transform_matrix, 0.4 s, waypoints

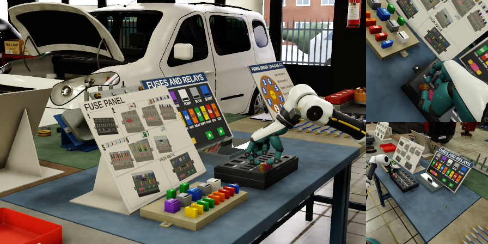R 569 -277 60, -1 0 -100, 90 -44 -1, 7, tips 19 31 106, 22 62 109, 7 45 63, -10 43 56, -22 41 51. Base. Camera 1089 1041 457, -21 -96 -19, -98 21 1
matrix: 0.442 0.897 -0.009 0.569 0.897 -0.442 0.001 -0.277 -0.003 -0.009 -1.000 0.060; gripper: 0.007; thumb: 0.019 0.031 0.106; index: 0.022 0.062 0.109; middle: 0.007 0.045 0.063; ring: -0.010 0.043 0.056; little: -0.022 0.041 0.051
base: 0.000 0.000 0.000

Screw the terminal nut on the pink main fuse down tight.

matrix: -0.476 0.879 -0.005 0.572 0.879 0.476 0.000 -0.276 0.003 -0.005 -1.000 0.061; gripper: 0.008; thumb: 0.018 0.031 0.106; index: 0.019 0.063 0.108; middle: 0.007 0.045 0.071; ring: -0.010 0.040 0.063; little: -0.021 0.039 0.057
